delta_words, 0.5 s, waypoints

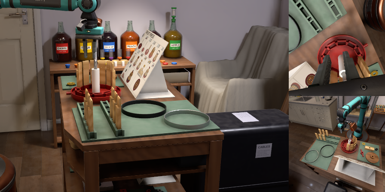R -229 368 1754, -2 100 2, -100 -2 9, 26. Camera 594, 0 30 95, 100 -1 0

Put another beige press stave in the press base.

R right 93 down 22 near 190 ccw 17
